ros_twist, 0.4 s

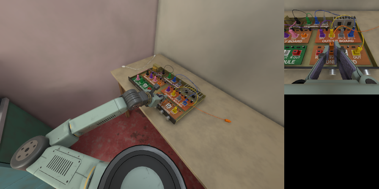R 636 -120 74, 52 -66 -54, -79 -61 -2, 12. Base. Camera 235 0 548, 67 0 -75, 0 -100 0

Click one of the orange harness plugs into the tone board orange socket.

twist: {linear: {x: -0.002, y: 0.001, z: -0.033}, angular: {x: 0.00, y: 0.00, z: 0.00}}
gripper: {position: 0.000}
cmd_vel: {linear: {x: 0.000, y: 0.000}, angular: {z: 0.000}}
